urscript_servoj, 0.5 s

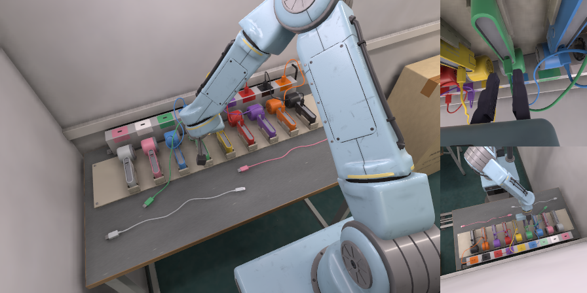R joints 9 47 42 118 -123 46 105, 582 169 91, 56 1 -83, 0 100 0, 21. Torso joints 527. Base. Camera 18 260 640, 65 -19 -73, -36 -93 -8
servoj([0.1563, 0.8203, 0.7398, 2.0575, -2.1406, 0.8006, 1.8255])
rq_move(181)
set_torso([0.527])
set_base([0.000, 0.000, 0.0000])

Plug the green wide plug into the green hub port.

servoj([0.0661, 0.7718, 0.8823, 1.8592, -1.4448, 1.0539, 1.4638])
set_torso([0.526])
set_base([0.000, 0.000, 0.0001])
